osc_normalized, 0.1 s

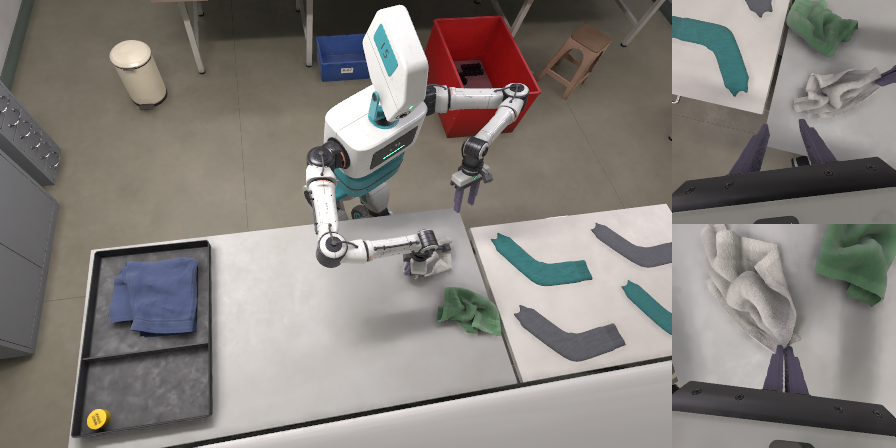R 462 -143 64, 1 0 -100, 76 -65 1, 4. L 416 151 179, 31 -5 -95, -15 -99 0, 55. Base. Camera 637 -738 1429, -32 33 -89, 62 78 7

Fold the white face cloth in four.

[-0.032, -0.036, 0.000, 0.017, -0.017, -0.091, 1.00, 0.000, 0.000, 0.000, 0.000, 0.000, 0.000, 0.13, 0.000, 0.000, 0.000]
